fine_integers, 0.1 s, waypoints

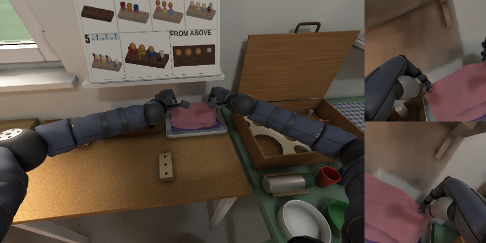R 662 -260 143, 42 15 -89, 91 -4 42, 0, tips 15 45 125, 16 58 127, 7 45 63, -10 43 56, -22 41 51. L 666 -98 157, 36 -37 -86, -90 10 -42, 0, tips 16 -44 125, 17 -57 127, 6 -45 63, -10 -43 56, -22 -42 51. Base. Head -12 46. Camera 129 -17 616, 68 -14 -72, -21 -98 0
66221,-25994,14324,20458,20310,6194,0,1479,4544,12501,1568,5803,12690,661,4523,6288,-981,4277,5562,-2179,4148,5082,66592,-9782,15727,-19083,23017,-8245,0,1574,-4394,12540,1742,-5671,12678,635,-4529,6283,-997,-4304,5589,-2181,-4169,5071,0,0,0,-2078,8023

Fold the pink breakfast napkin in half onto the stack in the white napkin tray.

66196,-25998,14257,20589,20405,6122,0,1772,6930,11476,2056,3217,11554,660,4431,6338,-975,4210,5607,-2134,4122,5123,66142,-9803,15692,-19085,23019,-8246,152,1759,-7028,11453,2024,-3049,11493,636,-4523,6271,-1009,-4329,5575,-2144,-4170,5067,18,-1,8,-2015,8023
